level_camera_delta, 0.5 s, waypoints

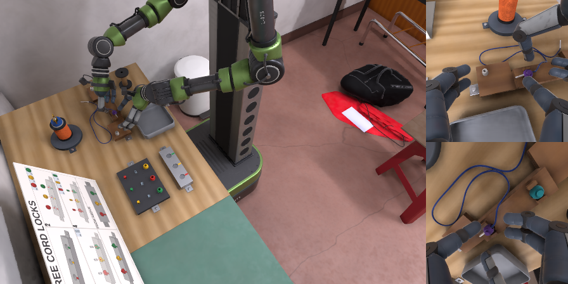R -403 965 823, -3 100 -4, 9 4 99, 31, tips 0 -31 134, 12 17 131, -12 17 131. L -335 944 751, -70 67 -23, -27 4 96, 80, tips 0 49 145, 12 -48 146, -12 -48 146. Base. Camera 1018, 0 83 56, 100 0 0

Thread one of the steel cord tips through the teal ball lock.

R472475509488429527488t500513496i500500500m500500500 L500500501500500500501t500500500i500499500m500500500 B500499500
